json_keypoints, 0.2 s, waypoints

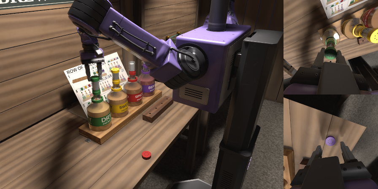R 285 -395 62, 0 0 -100, -87 -49 0, 63. L 497 207 301, 0 0 -100, -54 -84 0, 39. Base. Camera -190 795 671, 52 -72 -46, -81 -58 -1
{"right": {"points": [285.2, -395.4, 181.9, 321.0, -375.1, 61.8, 248.7, -415.3, 62.0]}, "left": {"points": [496.7, 206.8, 420.9, 481.0, 182.0, 300.8, 513.2, 231.9, 300.9]}, "base": [0.0, 0.0, 0.000]}

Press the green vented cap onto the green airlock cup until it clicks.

{"right": {"points": [285.2, -395.3, 182.0, 321.0, -374.9, 62.0, 248.7, -415.1, 62.1]}, "left": {"points": [496.8, 206.7, 421.1, 483.6, 186.1, 301.0, 510.4, 227.6, 301.1]}}
